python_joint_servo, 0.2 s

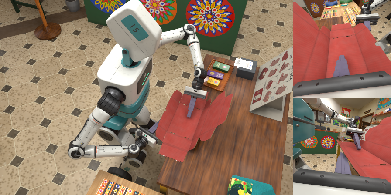R joints -35 37 -7 127 -67 48 -93, 261 -56 857, 26 96 -11, 96 -27 -1, 0. L joints 82 54 -102 113 -67 37 -50, 405 49 860, 1 -73 -69, -100 -1 -1, 0. Torso joints 329. Base. Camera 544 -918 2233, -25 57 -78, 93 37 -2
right.servo_j([-0.605, 0.653, -0.127, 2.208, -1.173, 0.837, -1.617])
right.gripper.move(0.000)
left.servo_j([1.426, 0.940, -1.785, 1.968, -1.176, 0.638, -0.874])
left.gripper.move(0.000)
torso.move(0.329)
base.move(0.000, 0.000, 0.000)

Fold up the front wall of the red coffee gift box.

right.servo_j([-0.509, 0.814, -0.193, 2.406, -1.505, 0.650, -1.135])
left.servo_j([1.422, 0.927, -1.804, 1.956, -1.195, 0.644, -0.860])
torso.move(0.327)
